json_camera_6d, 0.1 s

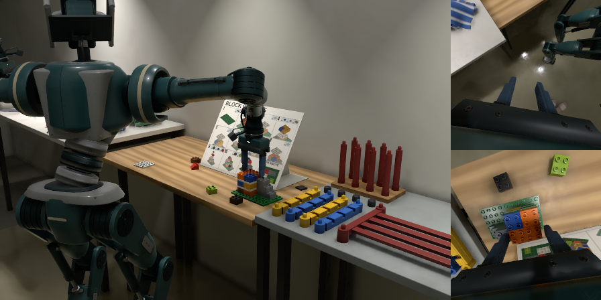R 97 70 1555, 0 96 28, -66 -21 72, 72. L -843 -235 1783, 35 90 25, -4 28 -96, 40. Base. Camera 584, -1 -96 -28
{"right": {"position": [0.097, 0.070, 1.555], "rotation": [-0.752, 0.183, -0.633, -0.659, -0.207, 0.723], "gripper": 0.072}, "left": {"position": [-0.843, -0.235, 1.783], "rotation": [0.936, -0.325, -0.134, -0.039, 0.283, -0.958], "gripper": 0.040}, "base": [0.000, 0.000, 0.000]}

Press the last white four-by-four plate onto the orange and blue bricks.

{"right": {"position": [0.086, 0.049, 1.558], "rotation": [-0.752, 0.184, -0.633, -0.659, -0.207, 0.723], "gripper": 0.072}, "left": {"position": [-0.844, -0.235, 1.783], "rotation": [0.936, -0.325, -0.134, -0.039, 0.283, -0.958], "gripper": 0.040}, "base": [0.000, 0.000, 0.000]}
